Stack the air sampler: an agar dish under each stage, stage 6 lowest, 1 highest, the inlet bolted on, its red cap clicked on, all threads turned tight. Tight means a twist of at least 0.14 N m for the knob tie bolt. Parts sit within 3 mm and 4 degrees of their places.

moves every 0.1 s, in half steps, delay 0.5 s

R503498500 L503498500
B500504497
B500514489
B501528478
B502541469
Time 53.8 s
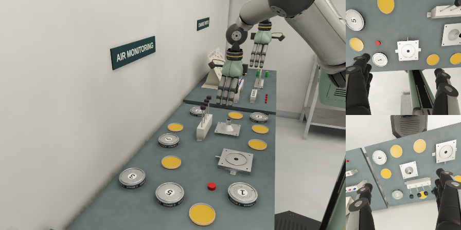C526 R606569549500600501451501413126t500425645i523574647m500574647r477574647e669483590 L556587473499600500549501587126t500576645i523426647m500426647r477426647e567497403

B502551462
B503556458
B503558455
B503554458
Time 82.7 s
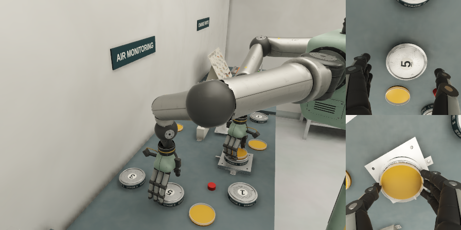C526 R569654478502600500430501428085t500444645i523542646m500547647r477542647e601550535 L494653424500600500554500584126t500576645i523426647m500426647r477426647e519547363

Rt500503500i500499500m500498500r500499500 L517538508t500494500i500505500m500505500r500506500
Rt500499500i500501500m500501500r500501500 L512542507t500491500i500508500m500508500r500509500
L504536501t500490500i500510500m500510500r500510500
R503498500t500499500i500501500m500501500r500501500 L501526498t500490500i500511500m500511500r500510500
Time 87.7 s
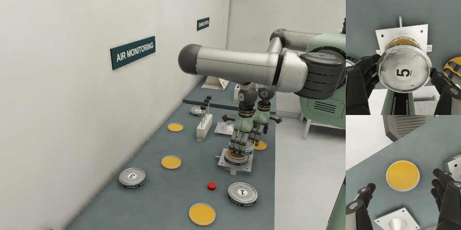C526 R607655513500600500430500428117t500432645i523567647m500567647r477567647e636545568 L573646476500600499554501584102t500562645i523447647m500442647r477447647e516544442

L503508500
L503504500
hold
L501500498
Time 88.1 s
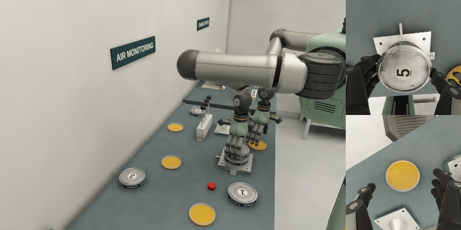C526 R606656513500600500430500428117t500432645i523567647m500567647r477567647e636546568 L571652476500600499554501584102t500562645i523447647m500442647r477447647e515548442

hold
R501502498t500502500i500499500m500499500r500498500 Lt500484502i500508501m500512501r500508501
R500518500502500501500t500505500i500495500m500495500r500495500 Lt500495501i500503500m500504500r500503500
R497534500t500509500i500492500m500492500r500491500 L501498498t500501500i500499500m500499500r500499500
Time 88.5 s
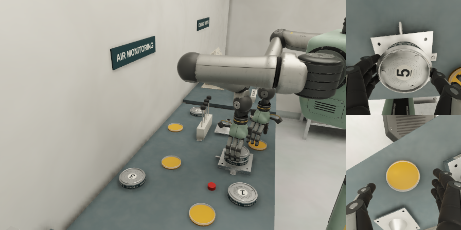C526 R606656513500600500430500428117t500432645i523567647m500567647r477567647e636546568 L571653477500600499554501584102t500562645i523447647m500442647r477447647e516549442

R498538499t500511500i500490500m500490500r500490500
R501534498i500489500m500489500r500489500 Li500499500m500499500r500499500
R501524498t500507500i500489500m500489500r500489500 Lt500500501i500499500m500499500r500499500
R501514498t500505500i500489500m500488500r500488500 L501496498t500502500i500497500m500497500r500497500
R501506498t500506500i500489500m500489500r500488500 L501486498t500505500i500490500m500493500r500490500
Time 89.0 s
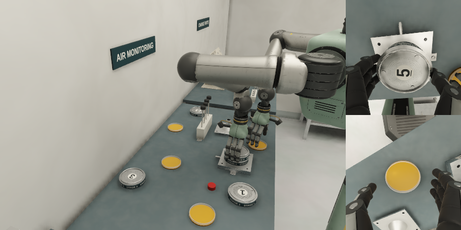C526 R606658513500600500430500428112t500435645i523564647m500564647r477564647e636547568 L571653477500600499554501584103t500563645i523447647m500442646r477447647e516549442

Rt500502500i500489500m500501500r500488500 L503476500t500508499i500488500m500491500r500488500
Rt500494500i500488500r500490500 L503466500t500507500i500488500m500490500r500488500
Rt500501500i500501500m500498500r500501500 L498458499t500504500m500495500
Rt500508501i500502500m500495500r500501500 L479464501t500501500i500496500m500499500
